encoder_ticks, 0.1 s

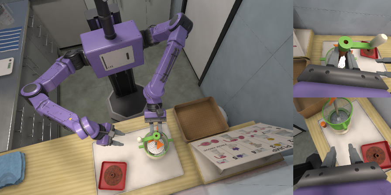R joints 108 47 81 90 96 73 -47, 595 -126 156, 24 53 -82, 91 -41 0, 40. L joints 140 17 45 94 79 36 56, 657 36 219, 76 -24 -60, -31 -95 0, 23. Torso joints 638. Base. Camera 823 -46 950, -45 13 -88, 35 94 -4
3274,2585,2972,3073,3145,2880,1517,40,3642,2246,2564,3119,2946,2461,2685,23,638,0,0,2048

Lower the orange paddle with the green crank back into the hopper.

3273,2584,2972,3072,3146,2880,1516,40,3626,2239,2549,3132,2893,2441,2750,0,638,0,0,2048
